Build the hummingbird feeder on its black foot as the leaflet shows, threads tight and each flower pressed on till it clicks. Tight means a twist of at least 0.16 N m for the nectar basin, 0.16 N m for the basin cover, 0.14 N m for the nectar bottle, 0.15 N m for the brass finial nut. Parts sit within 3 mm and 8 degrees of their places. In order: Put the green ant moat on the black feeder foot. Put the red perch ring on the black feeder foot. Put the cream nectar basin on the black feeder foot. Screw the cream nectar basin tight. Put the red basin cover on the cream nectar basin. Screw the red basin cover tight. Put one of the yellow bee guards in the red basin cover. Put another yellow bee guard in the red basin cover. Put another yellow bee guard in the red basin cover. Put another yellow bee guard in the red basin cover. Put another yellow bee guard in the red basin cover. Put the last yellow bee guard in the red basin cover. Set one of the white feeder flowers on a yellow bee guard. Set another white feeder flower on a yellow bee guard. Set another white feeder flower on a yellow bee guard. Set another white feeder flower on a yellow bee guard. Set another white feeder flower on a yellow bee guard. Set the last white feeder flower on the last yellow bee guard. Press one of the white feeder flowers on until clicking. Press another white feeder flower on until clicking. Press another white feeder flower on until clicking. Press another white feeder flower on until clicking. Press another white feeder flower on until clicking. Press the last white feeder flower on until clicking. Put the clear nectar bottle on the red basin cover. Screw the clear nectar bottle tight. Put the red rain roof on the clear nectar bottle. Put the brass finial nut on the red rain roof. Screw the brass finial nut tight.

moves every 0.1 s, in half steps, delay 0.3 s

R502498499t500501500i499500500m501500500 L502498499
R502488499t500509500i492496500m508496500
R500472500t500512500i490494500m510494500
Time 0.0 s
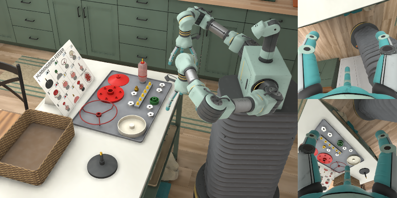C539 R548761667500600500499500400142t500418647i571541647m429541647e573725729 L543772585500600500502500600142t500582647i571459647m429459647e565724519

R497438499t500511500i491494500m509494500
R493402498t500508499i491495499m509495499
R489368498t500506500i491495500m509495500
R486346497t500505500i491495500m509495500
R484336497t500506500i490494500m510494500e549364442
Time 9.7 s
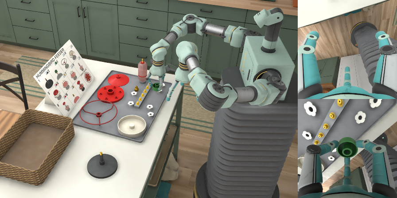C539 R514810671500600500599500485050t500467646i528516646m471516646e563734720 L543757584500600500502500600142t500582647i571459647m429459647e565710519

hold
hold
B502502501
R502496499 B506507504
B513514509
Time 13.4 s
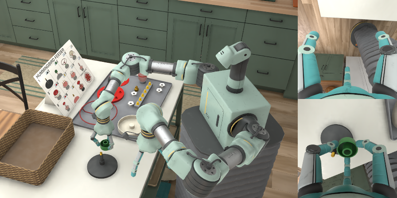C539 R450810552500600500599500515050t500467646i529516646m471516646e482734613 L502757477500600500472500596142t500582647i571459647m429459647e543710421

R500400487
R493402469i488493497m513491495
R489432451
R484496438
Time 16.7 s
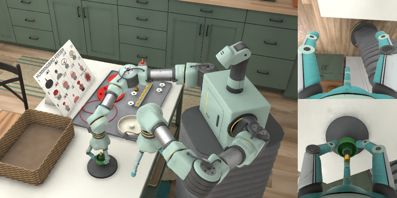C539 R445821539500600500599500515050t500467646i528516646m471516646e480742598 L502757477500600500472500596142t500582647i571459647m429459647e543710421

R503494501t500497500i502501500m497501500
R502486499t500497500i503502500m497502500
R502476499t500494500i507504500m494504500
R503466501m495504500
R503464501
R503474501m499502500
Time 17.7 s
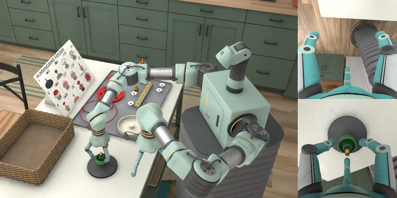C539 R445816539500600500599500515067t500458646i536521646m463521646e479739599 L502757477500600500472500596142t500582647i571459647m429459647e543710421

hold
R501482504t500507500i493496500m507496500
R502464510t500501501i497499500m502499500
R499434526t500505500i493496499m507496499
R496416548500498500500t500504500i496498500m504498500
R488424585500494500500t500505500
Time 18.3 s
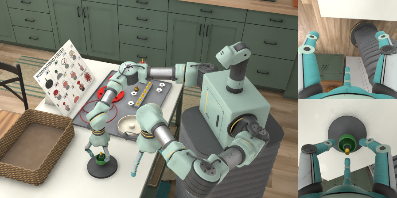C539 R445815539500600500599500515066t500459646i536520646m464521646e479738599 L502758477500600500472500596142t500582647i571459647m429459647e543710421

R484452621500490500500t500504501i497498501m503498501
R479488646499488498500t500501500i498499500m502499500
R478514655499488498500t500506499i492495498m508495498
R478530655500486500500t500503499i497498499m503498499
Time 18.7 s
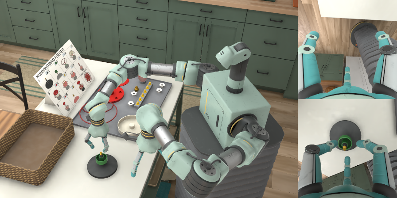C539 R444804545500600500599500516053t500465646i529517646m470517646e480731605 L502758477500600500472500596142t500582647i571459647m429459647e543710421

R479536652500486500500t500507498i493496498m507496498
R479538652500486500500t500499501i503502501m497502501
R479538652500486500500t500498501
R477538653501486502500
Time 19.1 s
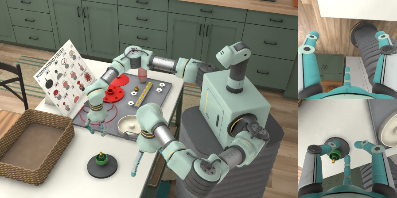C539 R441804570500600500597500522041t500470646i524514645m476514645e485730623 L502757477500600500472500596142t500582647i571459647m429459647e543710421

R479538652501486502500
R479538652501486502500
R480538650502488499500
R480536644502488499500
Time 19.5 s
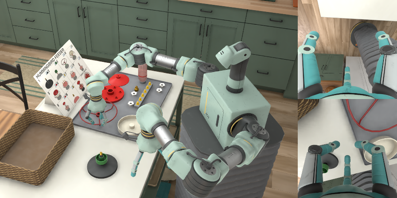C539 R437811595500600499595500530045t500469647i526515646m473516646e491734637 L502757477500600500472500596142t500582647i571459647m429459647e543710421

R481534630500488500500
R488530596
R494528560501494502500
R499518526
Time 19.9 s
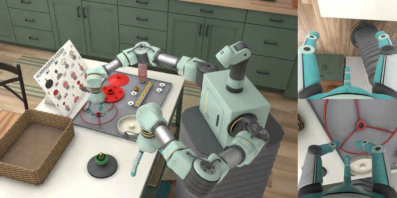C539 R433818620501600499593499537046t500469647i527516646m473516646e496738644 L502757478500600500472500596142t500582647i571459647m429459647e543710421

hold
hold
hold
hold
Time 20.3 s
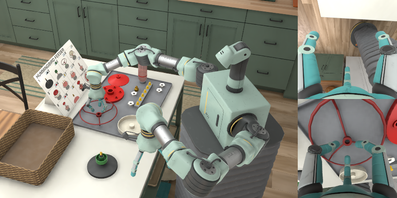C539 R431823633501600499591500541046t500469647i527516646m473516646e497741645 L502757478500600500472500596142t500582647i571459647m429459647e543710421

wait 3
R505494496
hold
hold
R504496499
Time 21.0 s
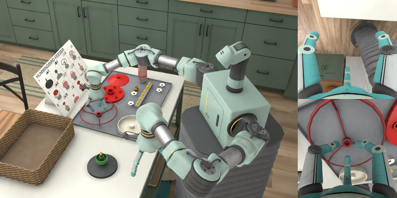C539 R430824633500600500591500541046t500469647i527516646m473516646e497742645 L502757478500600500472500596142t500582647i571459647m429459647e543710421

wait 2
R502506499
R502516499
R502534499
R501544497
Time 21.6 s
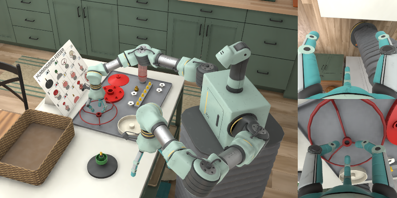C539 R431823633500600500591500541046t500469647i527516646m473516646e497741645 L502757477500600500472500596142t500582647i571459647m429459647e543710421

R501546497
R501536497
hold
R504506499
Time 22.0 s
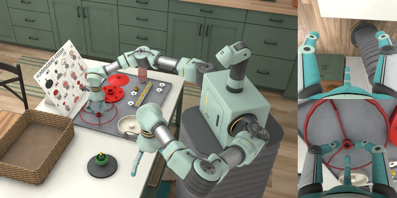C539 R430828633500600500591500541046t500469647i527516646m473516646e496744643 L502757477500600500472500596142t500582647i571459647m429459647e543710421

hold
hold
hold
Rt500504500i497498500m503498500
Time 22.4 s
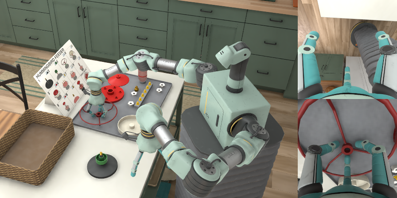C539 R430833633500600500591500541046t500469647i527516646m473516646e495747642 L502757477500600500472500596142t500582647i571459647m429459647e543710421

Rt500505500i496498500m504498500
Rt500505500i496498500m504498500
Rt500505500i496498500m504498500
Rt500505500i496498500m504498500
Rt500505500i496498500m504498500
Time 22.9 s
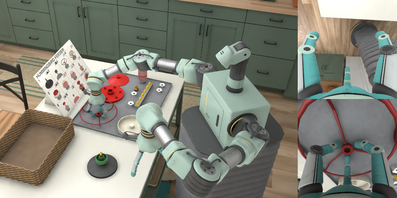C539 R430833633500600500591500541040t500473647i524514646m475514646e495747642 L502757477500600500472500596142t500582647i571459647m429459647e543710421

Rt500505500i496498500m504498500
Rt500505500i496497500m504497500
Rt500501500i496497500m501499500
Rt500503498i497498498m503498498
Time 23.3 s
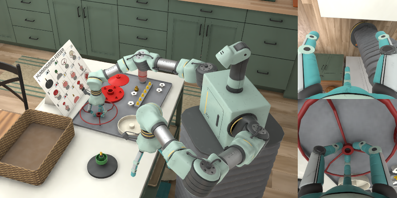C539 R430833633500600500591500541030t500478647i520512646m480512646e495747642 L502757477500600500472500596142t500582647i571459647m429459647e543710421

Rt500507497i492495496m509495496
Rt500510495i489494494m512493494
R504494499t500508497i491495496m509494496
R503480497
R504462494m509494496
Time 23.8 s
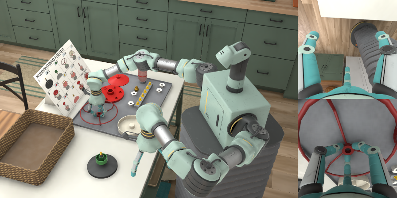C539 R430833633500600500591500541026t500480646i518511646m481511646e495747642 L502757477500600500472500596142t500582647i571459647m429459647e543710421

R505428485i491495496
R508396476m510494496
R511372454i490495496
R516368433m510494495
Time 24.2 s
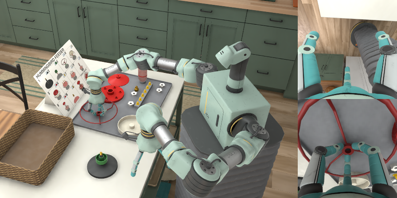C539 R430830632500600500591500541026t500481646i518511646m481511646e496746642 L502757478500600500472500596142t500582647i571459647m429459647e543710421

R520384401t500509496i489494495m511493495
R523408377t500510496i488493494m513492494
R527436356e474460456
R528458347
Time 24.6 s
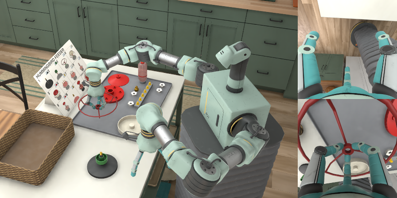C539 R432811625500600500591500541025t500481646i518511646m481511646e497736646 L502757478500600500472500596142t500582647i571459647m429459647e543710421

R530472342
R530478342
R530478342
R530480342
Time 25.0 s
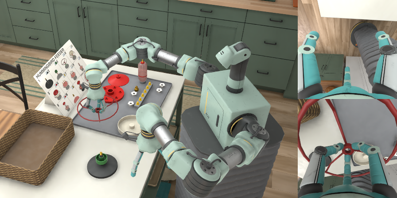C539 R435801602500600500591500541025t500481646i518510646m481511646e495729641 L502758477500600500472500596142t500582647i571459647m429459647e543710421

R529480340
R531480340
R529484340
R529492345
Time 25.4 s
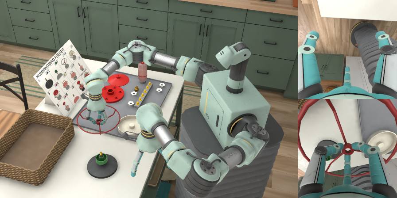C539 R439798576500600500591500541025t500481646i518510646m481511646e488726629 L502757477500600500472500596142t500582647i571459647m429459647e543710421

R526522365
R523548394
R515560435
R509554467
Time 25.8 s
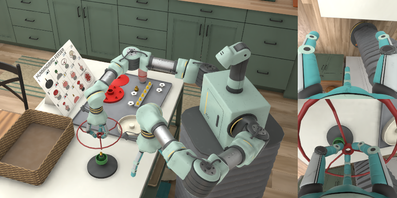C539 R444796550500600500591500541025t500481646i518510646m481511646e482725611 L502757477500600500472500596142t500582647i571459647m429459647e543710421

R503534490i487494494
hold
hold
R503498501
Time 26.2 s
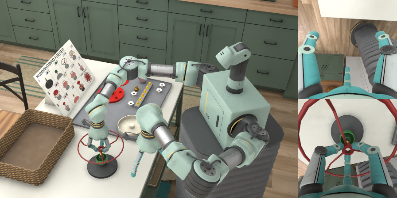C539 R446806539500600500591499541025t500481646i518510646m481511646e480731600 L502758477500600500472500596142t500582647i571459647m429459647e543710421

hold
hold
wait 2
R501498504
hold
